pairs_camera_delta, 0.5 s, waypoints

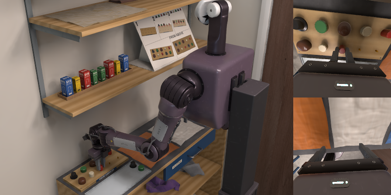R 189 156 1996, 1 89 45, 65 -35 68, 110. L -232 349 1765, 1 89 46, 64 -36 68, 21. Base. Camera 1966, -1 -89 -45

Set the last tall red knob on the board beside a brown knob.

R: position x=+1 y=+0 z=-1 | L: position x=+0 y=-2 z=+0 rotation rx=-0.1 ry=+0.1 rz=-0.1 grip=+15 | base forward=+0 left=+0 turn_left=+0.0
